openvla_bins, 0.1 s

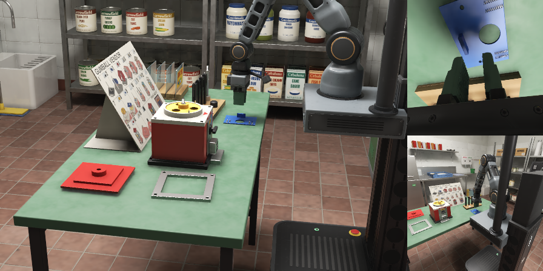R 133 -129 2081, -2 93 36, -27 34 -90, 22. Base. Camera 718, 2 -93 -37

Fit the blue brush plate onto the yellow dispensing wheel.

130 132 132 129 124 125 59 128 128 128
